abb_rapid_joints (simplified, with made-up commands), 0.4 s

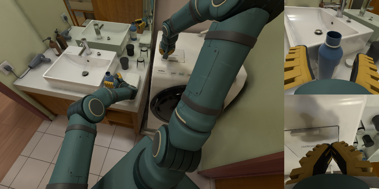R joints 50 10 8 110 -39 28 33, 414 -572 941, 26 -30 -92, 74 67 -1, 0. L joints -37 98 17 60 41 -73 132, 614 -306 757, 98 0 -19, 0 -100 0, 72. Torso joints 17. Camera 61 -50 1403, 41 -40 -82, -69 -72 0
T_ROB_R: MoveAbsJ [49.8,10.4,8.3,109.6,-38.9,27.9,32.8], v10, fine, tool0;
T_ROB_R: g_MoveTo 0.0;
T_ROB_L: MoveAbsJ [-36.5,98.0,17.1,59.7,41.4,-73.4,131.9], v10, fine, tool0;
T_ROB_L: g_MoveTo 71.8;
Set_torso [16.9];

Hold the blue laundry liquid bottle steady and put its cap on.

T_ROB_R: MoveAbsJ [45.0,18.8,15.1,99.9,-36.0,35.3,18.5], v300, fine, tool0;
T_ROB_R: g_MoveTo 52.7;
T_ROB_L: MoveAbsJ [-36.8,105.1,14.7,47.4,38.1,-70.6,132.0], v150, fine, tool0;
T_ROB_L: g_MoveTo 70.9;
